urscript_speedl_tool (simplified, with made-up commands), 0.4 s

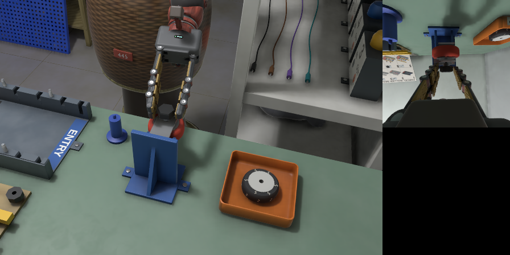R -29 505 561, -14 32 -94, 99 0 -15, 41. Camera 646, 3 71 71, 100 -4 0

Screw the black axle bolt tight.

speedl(in_tool([-0.007, 0.001, -0.003, 0.00, 0.00, 0.00]), a=5)
rq_move(162)
